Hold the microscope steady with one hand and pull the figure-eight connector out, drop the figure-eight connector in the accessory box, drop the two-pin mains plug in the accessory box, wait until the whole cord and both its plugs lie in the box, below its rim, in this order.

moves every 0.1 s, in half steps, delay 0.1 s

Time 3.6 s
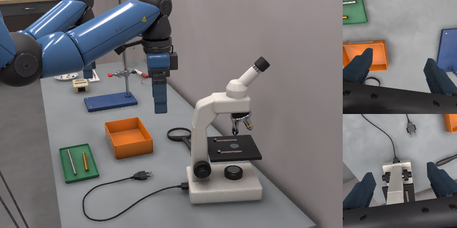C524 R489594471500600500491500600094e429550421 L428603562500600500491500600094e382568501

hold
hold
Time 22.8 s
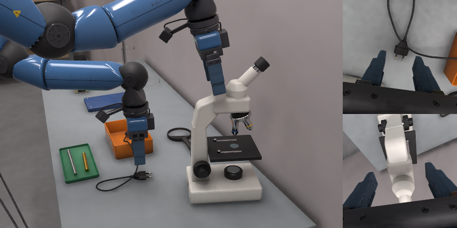C524 R523582467520598501493500600088e445538423 L475641483500600500485500599049e397569491

L515542507501508498500
L503540503
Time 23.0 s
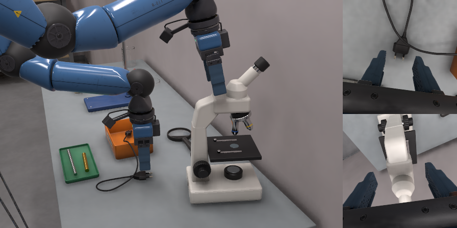C524 R524582467520598501493500600088e445538424 L477645483499600500487500599049e399568491

L494538501
L493532499
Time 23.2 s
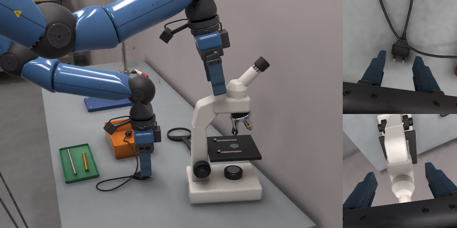C524 R523582467520598501493500600088e445538424 L477650484500600500489500599049e400568491

L496524499
L497514500
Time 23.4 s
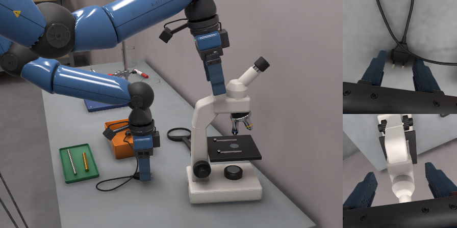C524 R523582467520598501493500600088e445538424 L476653483500600500488500599049e401568491

hold
hold
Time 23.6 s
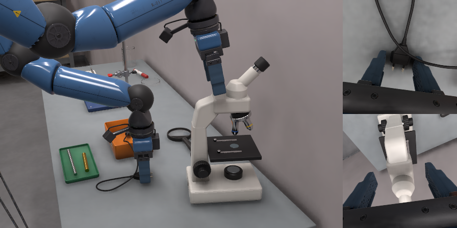C524 R523582467520598501493500600088e445538424 L476654484500600500488500599049e401568491

L498498499500500500465
hold
hold
